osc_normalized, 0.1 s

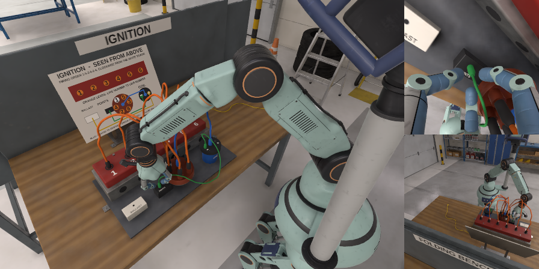R 441 296 933, 6 -15 -99, 0 -99 15, 24, tips 0 -20 146, 18 10 146, -17 10 146. Base. Camera 32 579 1621, 43 -58 -69, -80 -60 1

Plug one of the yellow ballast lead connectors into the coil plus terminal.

[-0.006, 0.030, 0.068, 0.000, 0.000, 0.000, 0.66, 0.000, 0.000, 0.000, 0.000, 0.000, 0.000, 0.000, 0.000, 0.000, 0.000, 0.000, 0.000]
